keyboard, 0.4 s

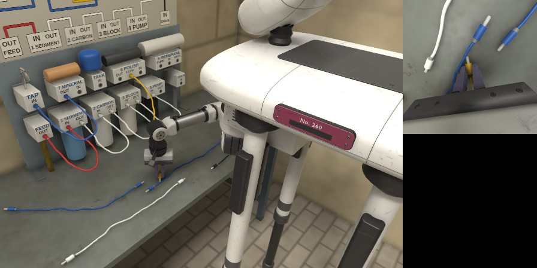R -146 833 949, 0 100 4, -100 0 -8, 13. Base. Camera 855, 2 55 83, 100 -3 0

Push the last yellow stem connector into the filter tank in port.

> a1 r10 x13
